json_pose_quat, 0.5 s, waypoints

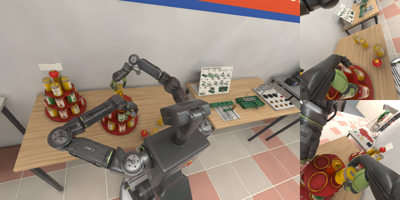R 553 70 305, 0 1 -100, -1 100 1, 45, tips 15 15 124, 24 75 125, 6 75 125, -10 43 57, -22 41 52. L 367 59 210, -1 1 -100, -34 94 1, 63, tips 15 -8 124, 24 -86 125, 6 -86 125, -10 -40 66, -21 -39 59. Base. Camera -124 352 972, 53 -46 -71, -50 -85 17
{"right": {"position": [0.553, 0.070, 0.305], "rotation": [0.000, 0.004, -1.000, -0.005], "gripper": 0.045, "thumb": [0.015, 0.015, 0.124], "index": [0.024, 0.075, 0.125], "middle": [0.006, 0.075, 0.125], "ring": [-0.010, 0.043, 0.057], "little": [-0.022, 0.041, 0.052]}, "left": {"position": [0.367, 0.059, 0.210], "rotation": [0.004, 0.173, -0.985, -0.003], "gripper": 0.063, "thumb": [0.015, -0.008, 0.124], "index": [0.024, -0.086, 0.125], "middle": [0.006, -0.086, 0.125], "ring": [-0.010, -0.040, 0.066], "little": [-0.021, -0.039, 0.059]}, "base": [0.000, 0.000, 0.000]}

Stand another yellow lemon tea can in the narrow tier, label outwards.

{"right": {"position": [0.552, 0.071, 0.294], "rotation": [0.000, 0.003, -1.000, -0.005], "gripper": 0.031, "thumb": [0.015, 0.023, 0.123], "index": [0.023, 0.072, 0.125], "middle": [0.006, 0.072, 0.125], "ring": [-0.010, 0.042, 0.058], "little": [-0.021, 0.040, 0.053]}, "left": {"position": [0.366, 0.061, 0.210], "thumb": [0.015, -0.007, 0.124], "index": [0.024, -0.087, 0.125], "middle": [0.006, -0.087, 0.125]}, "base": [0.000, 0.001, 0.001]}
